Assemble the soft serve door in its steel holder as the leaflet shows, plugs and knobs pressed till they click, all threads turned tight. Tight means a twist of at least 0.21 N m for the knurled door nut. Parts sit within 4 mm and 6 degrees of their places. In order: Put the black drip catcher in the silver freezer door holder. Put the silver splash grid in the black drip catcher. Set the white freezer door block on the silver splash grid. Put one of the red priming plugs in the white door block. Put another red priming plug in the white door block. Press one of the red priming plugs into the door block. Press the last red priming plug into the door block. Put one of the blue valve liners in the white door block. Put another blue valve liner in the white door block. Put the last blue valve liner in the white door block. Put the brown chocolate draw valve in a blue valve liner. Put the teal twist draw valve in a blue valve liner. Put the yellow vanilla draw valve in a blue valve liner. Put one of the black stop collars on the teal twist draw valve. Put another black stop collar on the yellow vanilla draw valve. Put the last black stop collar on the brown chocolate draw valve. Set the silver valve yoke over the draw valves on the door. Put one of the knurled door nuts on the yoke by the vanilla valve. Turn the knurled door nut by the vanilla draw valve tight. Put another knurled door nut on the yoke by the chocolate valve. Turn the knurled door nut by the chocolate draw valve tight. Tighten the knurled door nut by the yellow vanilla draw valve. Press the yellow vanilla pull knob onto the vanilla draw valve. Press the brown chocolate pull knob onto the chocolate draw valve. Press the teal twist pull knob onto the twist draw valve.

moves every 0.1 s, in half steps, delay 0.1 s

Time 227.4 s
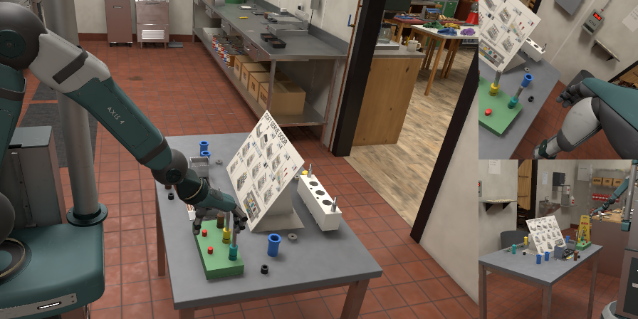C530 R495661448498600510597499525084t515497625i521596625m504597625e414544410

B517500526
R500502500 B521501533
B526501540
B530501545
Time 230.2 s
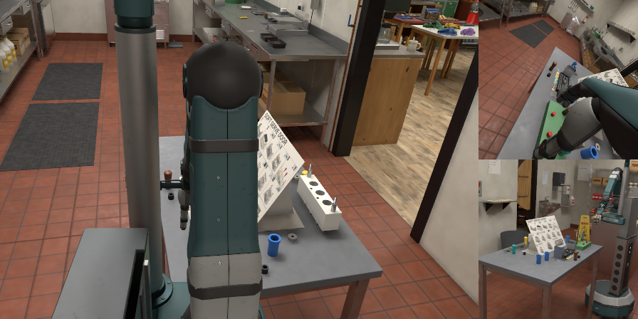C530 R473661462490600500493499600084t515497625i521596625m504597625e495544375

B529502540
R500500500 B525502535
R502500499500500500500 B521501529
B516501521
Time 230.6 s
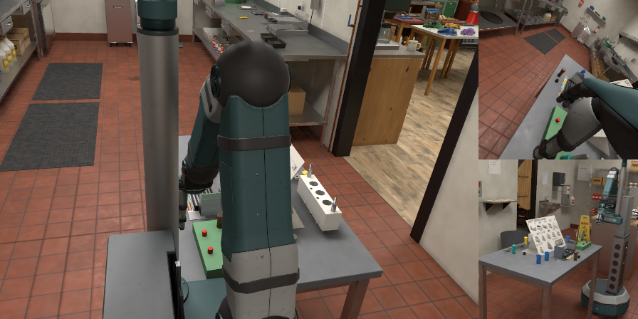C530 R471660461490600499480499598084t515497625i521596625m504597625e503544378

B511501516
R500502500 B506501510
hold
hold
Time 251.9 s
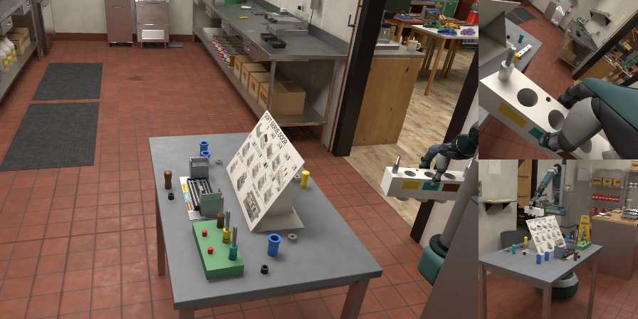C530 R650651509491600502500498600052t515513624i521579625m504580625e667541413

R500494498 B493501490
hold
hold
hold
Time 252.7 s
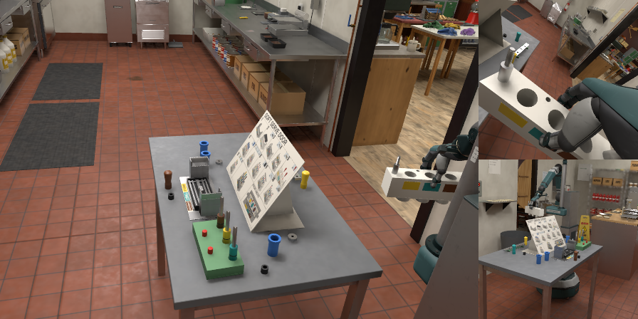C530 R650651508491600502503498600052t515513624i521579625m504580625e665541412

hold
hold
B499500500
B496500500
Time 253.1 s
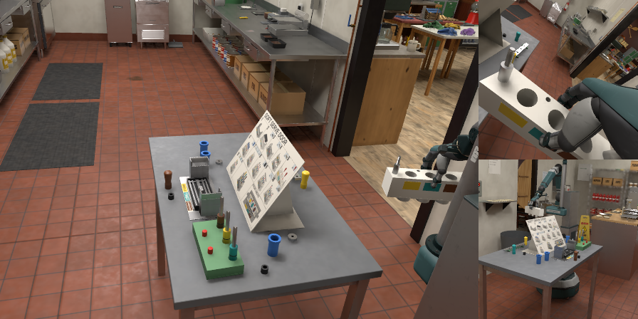C530 R651651508491600502503498600052t515513624i521579625m504580625e665541412

B490500501
B482500502
B475500505
B468499508
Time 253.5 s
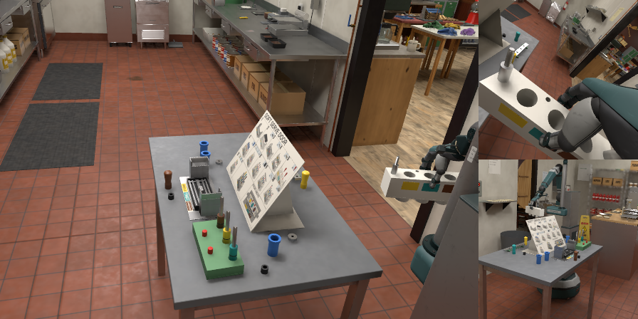C530 R649651507491600502504498600052t515513624i521579625m504580625e661541411

B462499509
B456499507
B450499506
B444499506
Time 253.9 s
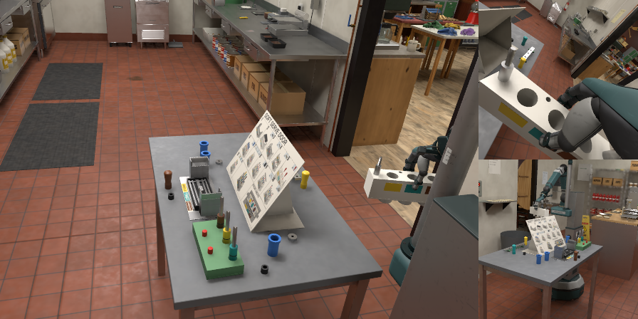C530 R633651503491600502504498600052t515513624i521579625m504580625e646541407

B440498505
B436498504
B433498502
B430498500
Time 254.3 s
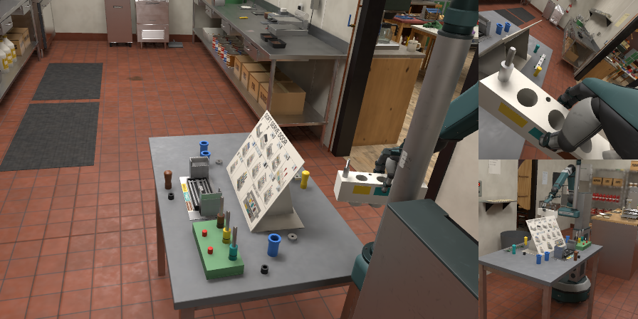C530 R607651497491600502503498600052t515513624i521579625m504580625e621541401

B428499499
B426499498
B425499499
B426499499
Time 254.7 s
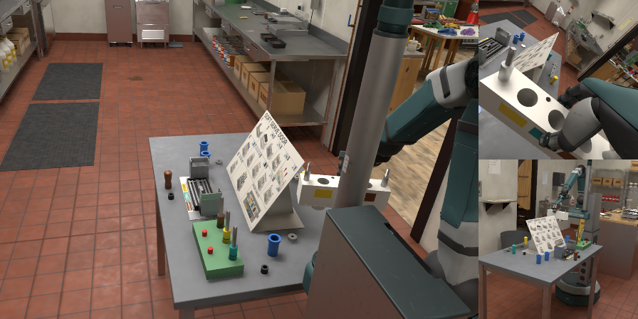C530 R578651489491600502503498600052t515513624i521579625m504580625e592541393

B426499498
B428499497
B430499497
B433500497
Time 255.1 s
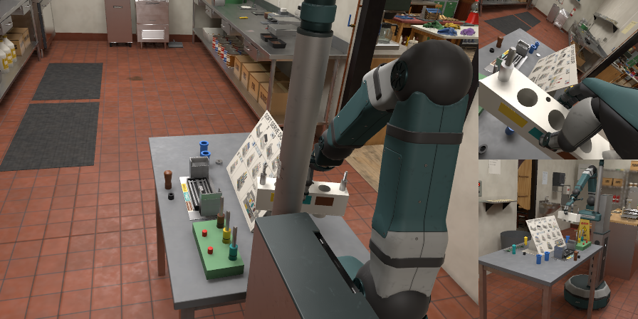C530 R547651481491600502502498600052t515513624i521579625m504580625e561541385

B436500498
B441499499
B446499500
B451500498
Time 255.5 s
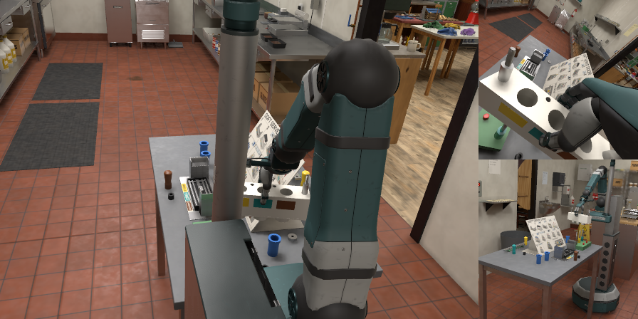C530 R521651474491600502503498600052t515513624i521579625m504580625e535541378

B456500498
B462500500
B469500500
B476500499
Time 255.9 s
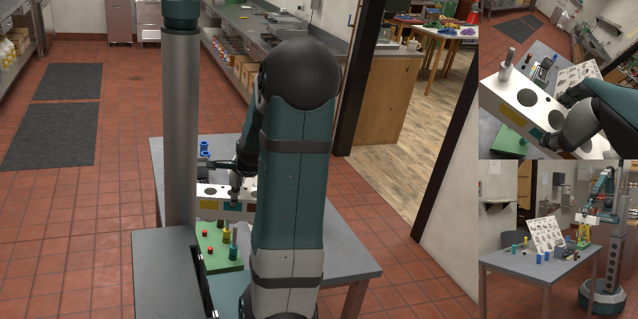C530 R503651469491600502503498600052t515513624i521579625m504580625e517541373

B483500500
B490500501
B496500500
B497500496
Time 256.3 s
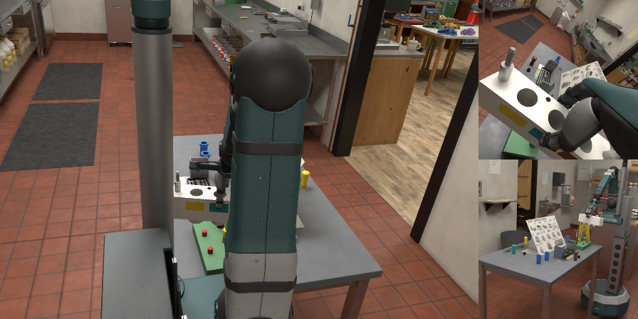C530 R495651467491600502503498600052t515513624i521579625m504580625e509541371

B493500490
B488500482
B483500474
R501494498 B478500466
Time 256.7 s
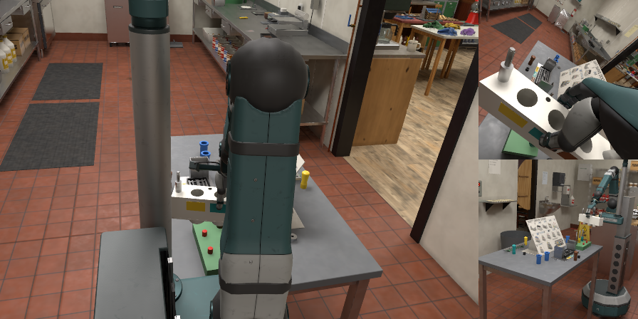C530 R496651467491600503506498600052t515513624i521579625m504580625e507541370

B473501459
B469501452
B465501447
B462502441
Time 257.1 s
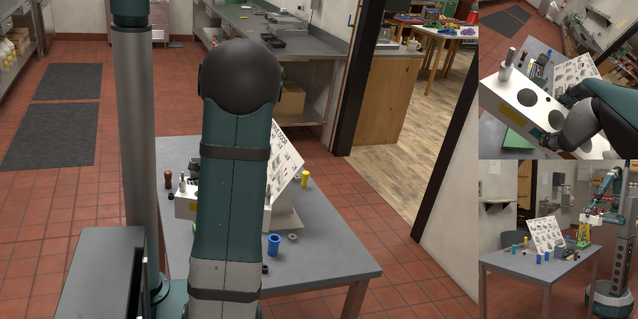C530 R499651464491600504517498599052t515513624i521579625m504580625e499541366

B458502434
B455503431
B452503426
R501494497 B450504422
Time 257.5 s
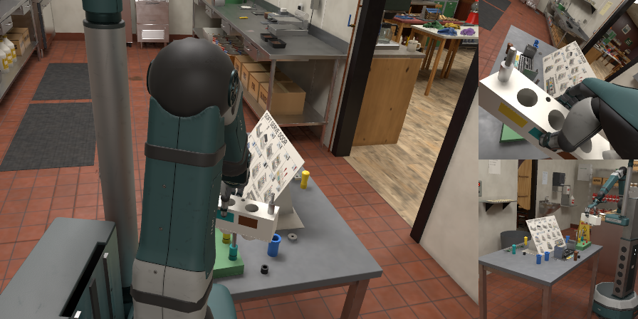C530 R502651458492600505535498594052t515513624i521579625m504580625e484541363

B447504420
B445504418
B444505416
B443505413
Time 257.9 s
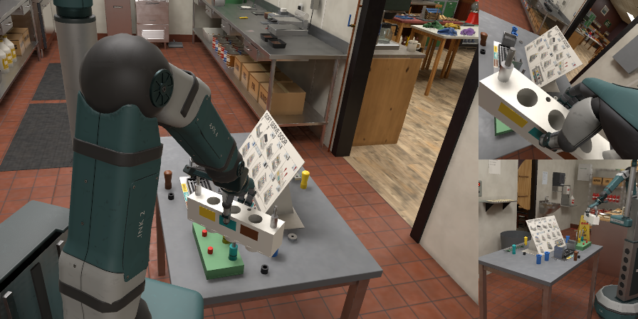C530 R505651450493600507555498583052t515513624i521579625m504580625e466541362

B443505414
B443505415
B442505415
B443505416
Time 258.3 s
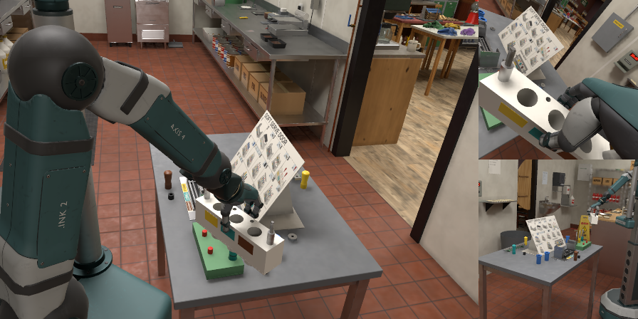C530 R507651441496600508575498566052t515513624i521579625m504580625e446541366

B444505417
B445505419
B447505423
B449504426
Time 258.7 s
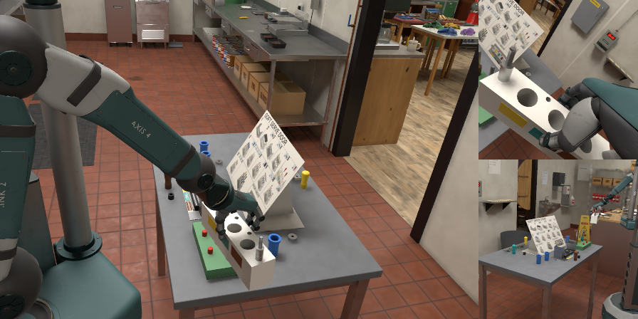C530 R505651433498600509589498546052t515513624i521579625m504580625e428541375

B452504431
B455504434
B458504438
B461503445
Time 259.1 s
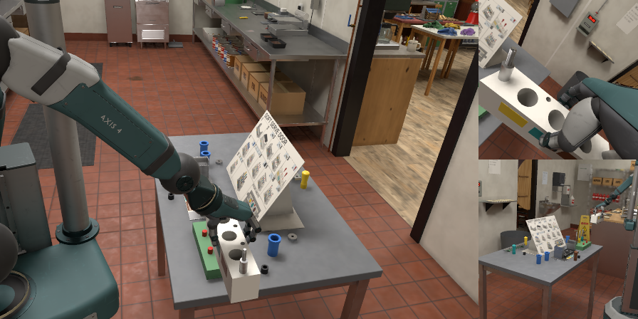C530 R502651426500600509597498525052t515513624i521579625m504580625e414541386

R500494500 B465503450
B469502455
B473502462
B477502470
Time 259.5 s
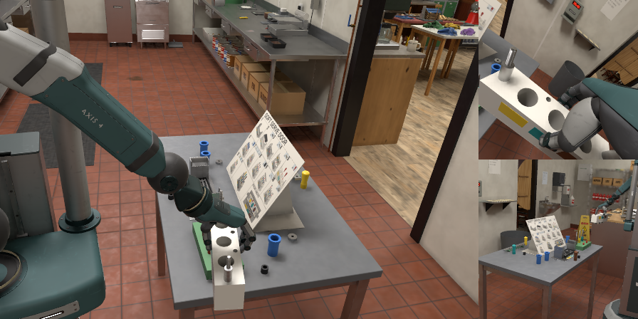C530 R500650421501600509600498509052t515513624i521579625m504580625e406541396

R498496500 B482502476
B487501483
R498494500 B492501489
hold
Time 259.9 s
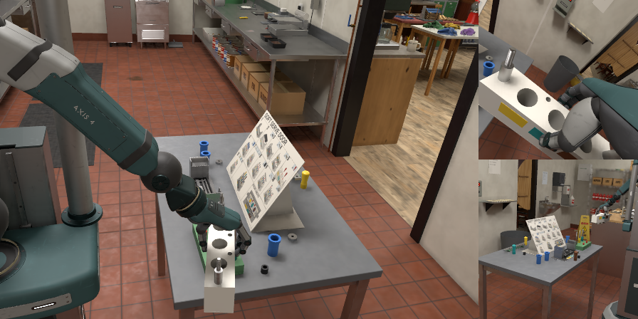C530 R498651420502600509600498501052t515513624i521579625m504580625e402541402

hold
hold
hold
Rt505545485m500485496
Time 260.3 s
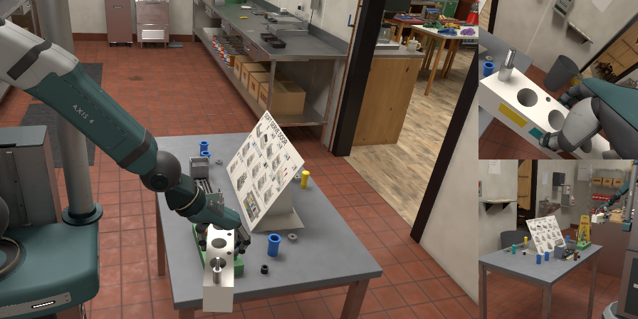C530 R497651420502600509600498501052t515513624i521579625m504580625e402541403

hold
hold
hold
hold
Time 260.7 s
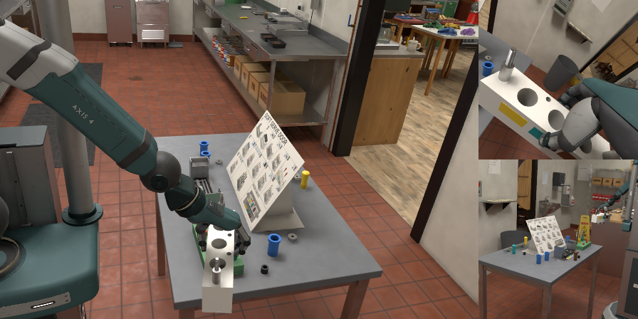C530 R497651420502600509600498501052t516513624i521579625m503580625e402541402

B500500500
B497500500
B489500500
B480500501
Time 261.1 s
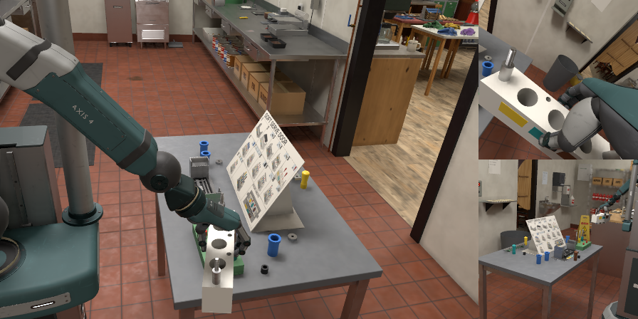C530 R497651419502600509600498500052t516513624i521579625m503580625e402541403

B470500505
B462499507
B454499506
B448499504
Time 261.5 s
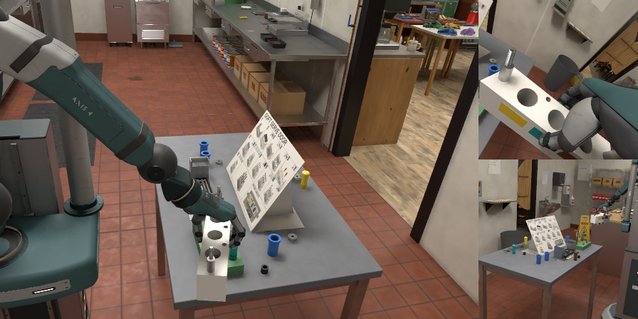C530 R494651429502600510600498499052t516513624i521579625m503580625e398541414

B441499503
B436498502
B433498501
B430498499
